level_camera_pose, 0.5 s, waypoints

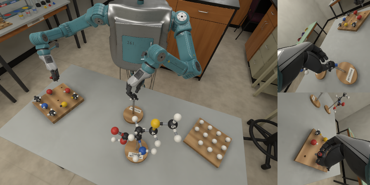R -492 643 645, -23 97 -6, 61 9 -79, 28, tips 16 24 125, 24 67 126, 7 68 125. L 5 556 467, -1 100 -2, 79 2 62, 14, tips 14 -33 124, 23 -61 125, 6 -63 125. Base. Camera 779, 4 77 64, 100 -5 0
R377661411477597494561509421028t500500500i500500500m500500500 L501639367499600498579502562014t500500500i500500500m500500500 B500500500

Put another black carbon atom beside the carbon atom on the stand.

R400643394506598483587486452013t501508498i499495499m499498499 L507631367499600498579502562017t501502501i500498500
